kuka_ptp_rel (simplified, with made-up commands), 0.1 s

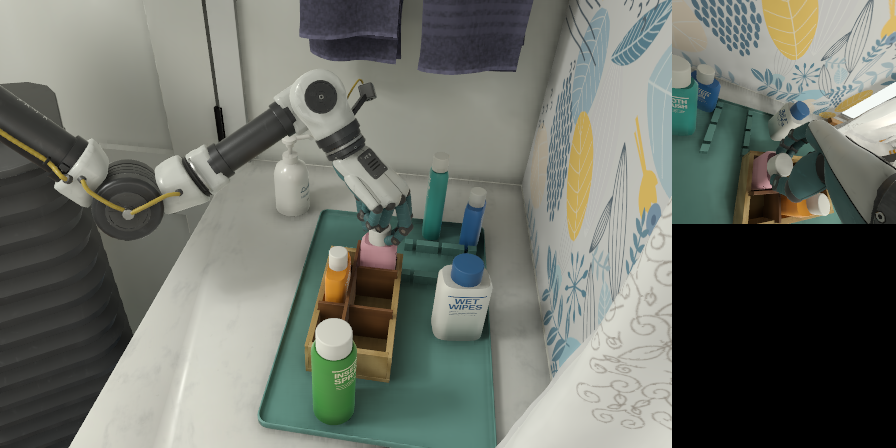R joints 33 14 83 -17 -94 51, 546 -419 131, 0 1 -100, 49 -87 -1, 27, tips 15 25 124, 24 67 125, 6 67 125, -10 43 56, -22 42 51. Torso joints 455. Base. Camera 188 -989 674, 35 70 -62, 90 -44 1

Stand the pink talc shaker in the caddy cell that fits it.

PTP_REL {A1 -0.15, A2 0.11, A3 -0.05, A4 0.11, A5 0.17, A6 0.08}
GRIP(12.3)
